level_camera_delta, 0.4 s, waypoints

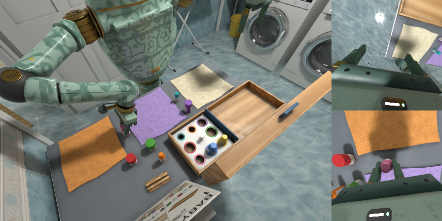R -231 575 323, -29 93 -22, -59 1 81, 30. L 344 350 696, 0 100 0, -83 0 -56, 110. Base. Camera 1422, -7 81 58, 100 8 0

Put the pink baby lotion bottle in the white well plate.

R512434495500497501471 L500500500 B500500500
